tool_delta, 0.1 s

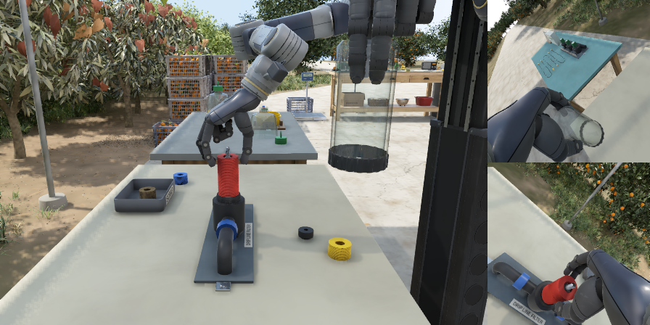R -35 198 729, 0 100 0, -100 0 -7, 47, tips 14 14 124, 24 76 125, 6 76 126, -10 43 57, -22 41 52. L 119 12 385, 0 100 0, 25 0 97, 50, tips 15 -13 124, 24 -78 126, 7 -78 126, -10 -43 56, -22 -41 51. Base. Camera 369, 0 27 96, 100 1 0

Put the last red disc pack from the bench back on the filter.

R499500500500500500508t501498500i500506500m500506500r500498506l501498505 L500500500500500500485t505449481i497527493m499525491r500501500l500500500 B500500500
